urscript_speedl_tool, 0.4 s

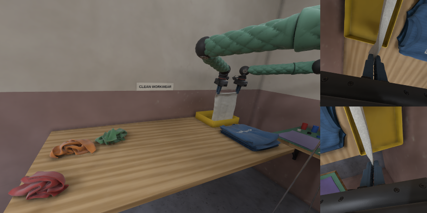R 767 209 1379, -5 99 13, -39 -14 91, 4. L 538 210 1277, -6 99 13, 39 14 -91, 4. Base. Camera 531, 2 28 96, 100 -7 0

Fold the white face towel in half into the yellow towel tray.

speedl(in_tool([-0.001, -0.001, 0.013, 0.01, 0.01, -0.02]), a=5) # right
rq_move(249) # right
speedl(in_tool([-0.001, 0.000, 0.012, 0.00, 0.00, 0.00]), a=5) # left
rq_move(248) # left
set_base([0.000, 0.000, 0.000])
